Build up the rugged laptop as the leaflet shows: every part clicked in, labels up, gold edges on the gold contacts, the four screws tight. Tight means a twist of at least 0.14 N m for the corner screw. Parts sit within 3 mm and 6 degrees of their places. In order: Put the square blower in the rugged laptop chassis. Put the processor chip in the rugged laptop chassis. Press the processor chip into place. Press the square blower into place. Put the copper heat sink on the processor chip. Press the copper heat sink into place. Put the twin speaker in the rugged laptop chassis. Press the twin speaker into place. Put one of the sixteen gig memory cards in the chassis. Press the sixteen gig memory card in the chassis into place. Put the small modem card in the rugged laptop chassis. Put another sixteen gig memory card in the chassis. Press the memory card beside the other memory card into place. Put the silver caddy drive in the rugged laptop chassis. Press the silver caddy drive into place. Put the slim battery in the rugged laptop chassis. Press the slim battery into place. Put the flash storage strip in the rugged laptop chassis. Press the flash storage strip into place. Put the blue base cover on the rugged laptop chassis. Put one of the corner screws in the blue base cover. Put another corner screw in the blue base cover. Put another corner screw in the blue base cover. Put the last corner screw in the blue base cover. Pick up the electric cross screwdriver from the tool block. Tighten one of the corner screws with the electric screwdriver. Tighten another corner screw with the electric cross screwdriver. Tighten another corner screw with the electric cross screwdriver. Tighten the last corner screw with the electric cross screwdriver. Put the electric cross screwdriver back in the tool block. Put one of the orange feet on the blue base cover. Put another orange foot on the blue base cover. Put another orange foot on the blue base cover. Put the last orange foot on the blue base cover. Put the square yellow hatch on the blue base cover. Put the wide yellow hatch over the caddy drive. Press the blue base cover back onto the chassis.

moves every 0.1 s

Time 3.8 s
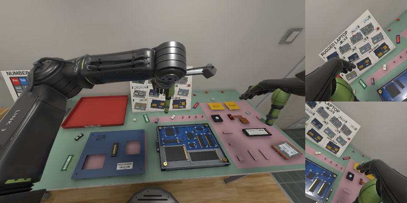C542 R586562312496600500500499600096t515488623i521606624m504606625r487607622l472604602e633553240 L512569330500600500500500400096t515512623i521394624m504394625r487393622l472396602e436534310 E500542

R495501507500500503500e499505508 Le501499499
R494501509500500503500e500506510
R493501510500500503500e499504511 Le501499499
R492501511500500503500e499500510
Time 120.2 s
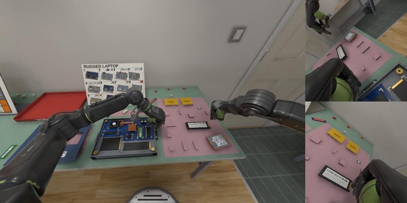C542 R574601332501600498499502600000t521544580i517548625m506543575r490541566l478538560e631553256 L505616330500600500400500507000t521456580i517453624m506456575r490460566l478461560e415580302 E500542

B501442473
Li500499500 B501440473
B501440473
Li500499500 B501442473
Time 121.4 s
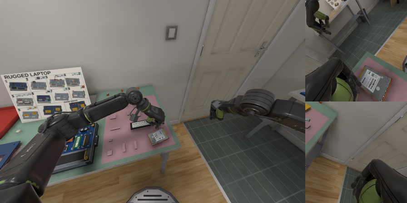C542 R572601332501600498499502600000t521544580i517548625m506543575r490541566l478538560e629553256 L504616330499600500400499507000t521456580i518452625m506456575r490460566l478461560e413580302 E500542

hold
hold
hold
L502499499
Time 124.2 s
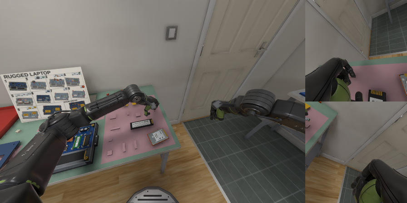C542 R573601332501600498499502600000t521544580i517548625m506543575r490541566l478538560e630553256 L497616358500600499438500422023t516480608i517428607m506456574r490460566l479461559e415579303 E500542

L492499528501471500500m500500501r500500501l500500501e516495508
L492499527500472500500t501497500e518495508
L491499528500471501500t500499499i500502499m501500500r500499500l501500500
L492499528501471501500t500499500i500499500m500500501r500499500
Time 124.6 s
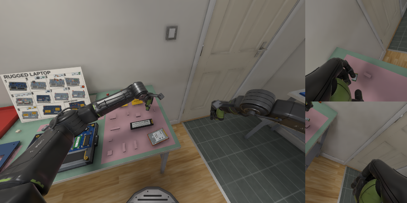C542 R573601332501600498499502600000t521544580i517548625m506543575r490541566l478538560e630553256 L494617370500600499476499403017t517476606i517431608m506456574r490460566l479461560e423578306 E500542

L492499528501471500500t500499500i500499500m500500501r501500500
L492501526501472500500m499500500r500501500
L493506522501472501500
L495513517501471501500
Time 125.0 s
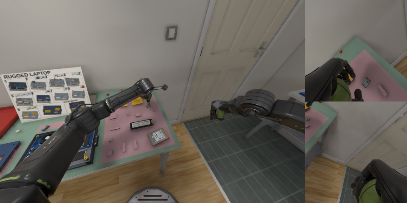C542 R573601332501600498499502600000t521544580i517548625m506543575r490541566l478538560e630553256 L491618382500600500519499402016t517475606i517431608m506456574r490460566l479461559e435577308 E500542

L497520512501471501500
L498521506501476501500
L498512501500487500500
L498503499500496500500
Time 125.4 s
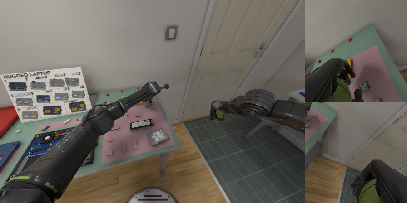C542 R573601332501600498499502600000t521544580i517548625m506543575r490541566l478538560e630553256 L490626386500600500550500413016t517475606i517431608m506456574r490460566l479461559e447578308 E500542

hold
hold
hold
hold
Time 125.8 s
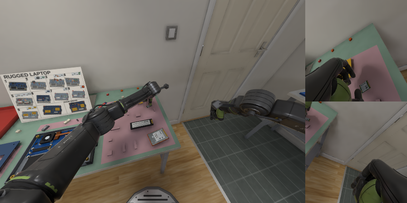C542 R573601332501600498499502600000t521544580i517548625m506543575r490541566l478538560e630553256 L490626386500600500550500414016t517475606i517431608m506456574r490460566l479461559e448578309 E500542

L501499499
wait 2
L499499499
hold
L499500499
L500508498500499500500
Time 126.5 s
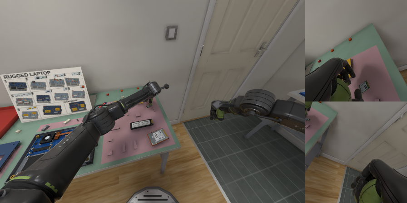C542 R573601332501600498499502600000t521544580i517548625m506543575r490541566l478538560e630553256 L490626386500600500550500414016t517475606i517431608m506456574r490460566l479461559e448578308 E500542

L501519498500497500500e507504497
L500522498500497500500
L499517499
L499510499
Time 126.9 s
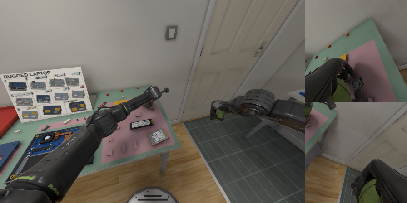C542 R573601332501600498499502600000t521544580i517548625m506543575r490541566l478538560e630553256 L490634385500600499553500415016t517475606i517431608m506456574r490460566l479461559e451580307 E500542

hold
Li500500501e500498500
hold
hold
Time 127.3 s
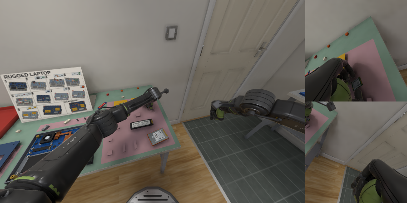C542 R573601332501600498499502600000t521544580i517548625m506543575r490541566l478538560e630553256 L490635386500600500553500415016t517475606i517431607m506456574r490460566l479461559e451580308 E500542

Lt500497500i500503501
Lt500495500i500504501
Li500504501
Li500505500
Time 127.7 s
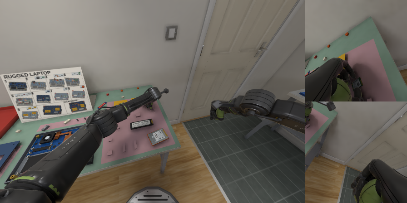C542 R573601332501600498499502600000t521544580i517548625m506543575r490541566l478538560e630553256 L490635386500600500553500415011t517471606i517433607m506457574r490460566l479461559e451580308 E500542

hold
Lt500499500i500505500
Lt500503500
L500502498500500500500i500502501
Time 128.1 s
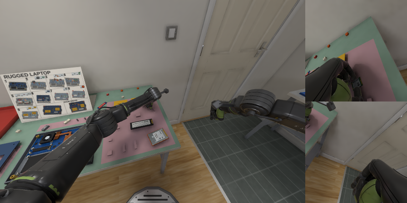C542 R573601332501600498499502600000t521544580i517548625m506543575r490541566l478538560e630553256 L490635386500600500553500415009t517471606i518437607m506457574r490460566l479461559e451580308 E500542

Lt501500500i500501500
L500501497t501496499i501503499m501500497r500500497l500500498
hold
Lt500497499m500500497r500500497l500500497
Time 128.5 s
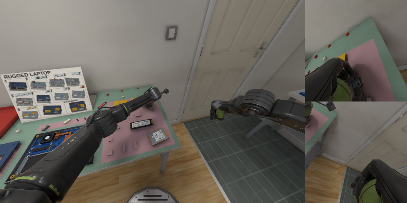C542 R573601332501600498499502600000t521544580i517548625m506543575r490541566l478538560e630553256 L490635385500600500553500415008t518470606i518437607m507457571r490460563l479461557e450580308 E500542

Lt500497499m500500497r500500497
Lm500500497r500500497l501499498
Li500504499m500500497r500500497l501499498
L499499499500500500500
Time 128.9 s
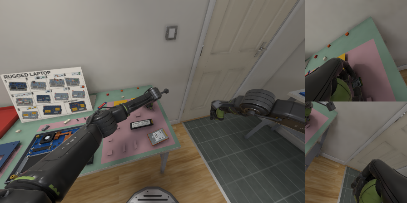C542 R573601332501600498499502600000t521544580i517548625m506543575r490541566l478538560e630553256 L490635385500600500553500415008t517470606i518437607m506457568r490460560l479460554e450580308 E500542

Lm500500497r500499498l500500498
L499500499
hold
L500500499m500499499r500499499l500499499
L500498499
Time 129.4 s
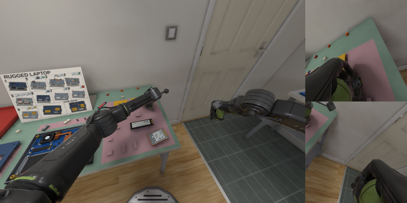C542 R573601332501600498499502600000t521544580i517548625m506543575r490541566l478538560e630553256 L491635385500600500554501416007t517470606i518437607m506456565r490459558l479460553e451580308 E500542

L500497499
L499491499r499499499
L499484499
L499473499
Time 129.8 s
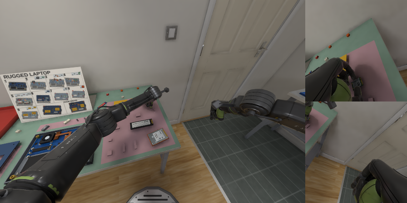C542 R573601332501600498499502600000t521544580i517548625m506543575r490541566l478538560e630553256 L491632385500600500553500416008t518469606i518437607m506456564r490458557l478459552e450579308 E500542

L499463499
L498470499
L499487499
hold
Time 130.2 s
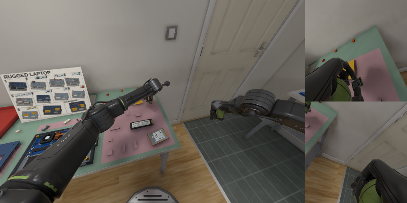C542 R573601332501600498499502600000t521544580i517548625m506543575r490541566l478538560e630553256 L491621385500600500553500416008t518469606i518437607m506456564r490458557l478459552e448575310 E500542

hold
hold
L499498499 B499506504
B497517513
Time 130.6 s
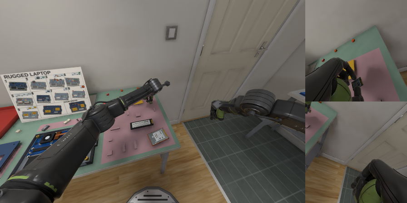C542 R573601332500600498499502600000t521544580i517548625m506543575r490541566l478538560e629553256 L490621385499600500553501415008t518469606i518437607m506456564r490458557l478459552e447575309 E500542

L497498499500500499500 B495532524
B493544534
B492553540
B490559544
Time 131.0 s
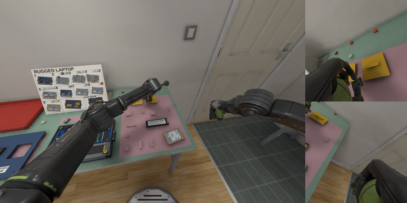C542 R572601332501600498499502600000t521544580i517548625m506543575r490541566l478538560e629553256 L489621385500600500554500416008t518469606i518437607m506456564r490458557l478459552e447575309 E500542

L501499498 B490560545
B490557544
B491550539
R502500499 B493540531
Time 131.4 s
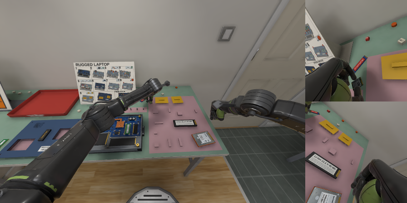C542 R574601332501600498499502600000t521544580i517548625m506543575r490541566l478538560e631553255 L491621385500600500553500415008t518469606i518437607m506456564r490458557l478459552e450575309 E500542

B496528521
B498514511
hold
hold
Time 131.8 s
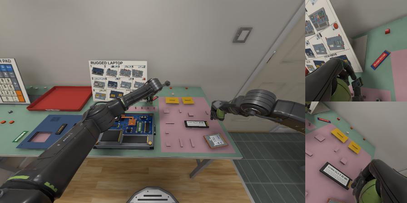C542 R574601332501600498499502600000t521544580i517548625m506543575r490541566l478538560e632553255 L492621385501600500553500415008t518469606i518437607m506456564r490458557l478459552e450575310 E500542

hold
hold
hold
hold
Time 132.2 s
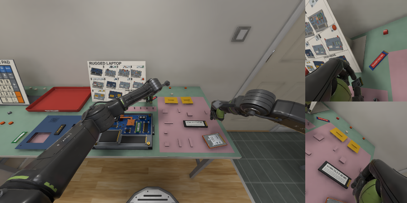C542 R573601332501600498499502600000t521544580i517548625m506543575r490541566l478538560e630553256 L491621385500600500553500415008t518469606i518437607m506456564r490458557l478459552e448575309 E500542

hold
hold
hold
L491499483500505500500
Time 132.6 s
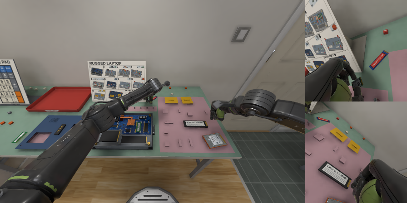C542 R573601332501600498499502600000t521544580i517548625m506543575r490541566l478538560e630553256 L491621385500600500553500415008t518469606i518437607m506456564r490458557l478459552e448575309 E500542

L482499467500509500500
L476500459500511500500
L476500456499512499500
L477500455499513500500e450508485
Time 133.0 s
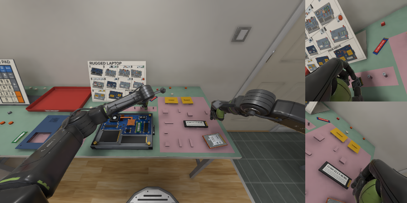C542 R573601332501600498499502600000t521544580i517548625m506543575r490541566l478538560e630553256 L483621370500600501540500408008t518469606i518437607m506456564r490458557l478459552e427582305 E500542

L477500455499513500500
L476500455499513500500
L476499456499513500500
L476500455499513500500
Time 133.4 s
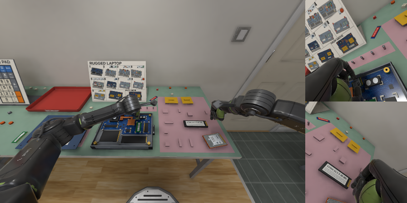C542 R573601332501600498499502600000t521544580i517548625m506543575r490541566l478538560e630553256 L473621351500600501521501402008t518469606i518437607m506456564r490458557l478459552e407584297 E500542

L477500455499512500500e460497474
L478504458499512500500e463495473
L481510463499512500500
L487509475499508500500
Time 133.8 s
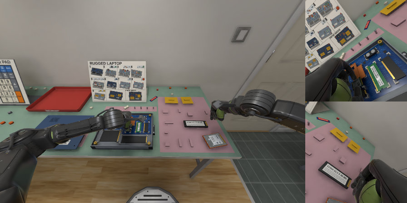C542 R574601332501600498499502600000t521544580i517548625m506543575r490541566l478538560e630553256 L465623334500600501503501400008t518469606i518437607m506456564r490458557l478459552e392583285 E500542

hold
L499500498
hold
hold
